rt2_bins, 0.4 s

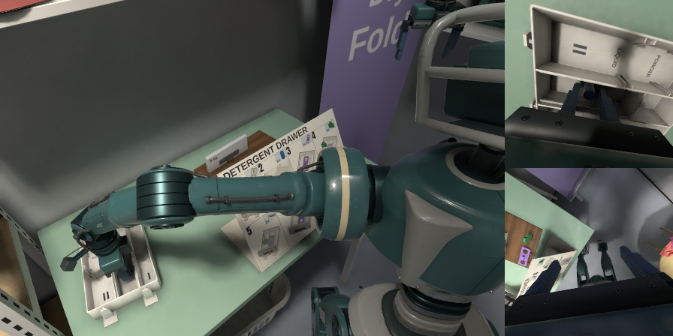R 467 -46 413, 0 0 -100, 0 -100 0, 110. L 6 731 34, 0 -1 -100, 85 53 0, 32. Base. Camera -355 325 761, 72 9 -69, 8 -100 -5

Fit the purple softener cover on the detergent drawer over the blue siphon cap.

0 128 128 128 128 128 128 0 141 117 175 128 128 132 181 128 128 128
